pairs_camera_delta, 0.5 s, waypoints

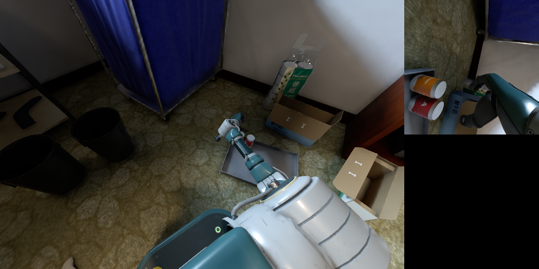R 252 -55 862, 81 24 54, -18 -78 60, 67, tips 15 6 125, 24 88 126, 6 88 125, -10 40 66, -22 39 59. Base. Head -32 52. Camera 830, 0 -61 -79

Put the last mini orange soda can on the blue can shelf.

position x=+1 y=+63 z=+88 rotation rx=-0.2 ry=+0.4 rz=+0.6 grip=+1 thumb thumb_x=+0 thumb_y=+0 thumb_z=+0 index index_x=+0 index_y=-1 index_z=+0 middle middle_x=+0 middle_y=-1 middle_z=+0 ring ring_x=+0 ring_y=-1 ring_z=+1 little little_x=+0 little_y=+0 little_z=+0 | base forward=+0 left=+0 turn_left=+0.0 | head pan=+0.1 tilt=+0.0
